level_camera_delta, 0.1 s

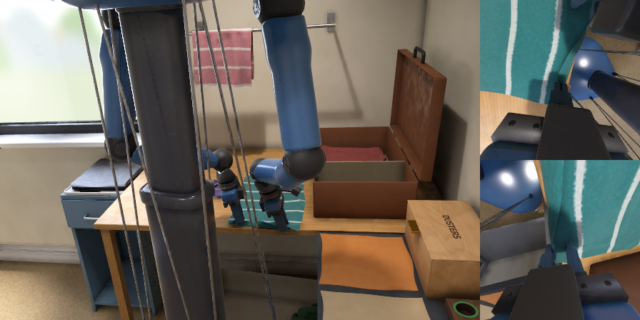R 89 741 1197, 27 96 7, 16 -12 98, 26. L -57 730 1239, 19 98 -3, -16 0 -99, 2. Base. Camera 1516, -3 38 92, 100 8 0

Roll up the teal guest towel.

R501500502495500501499 L500500500500500500502 B500500500
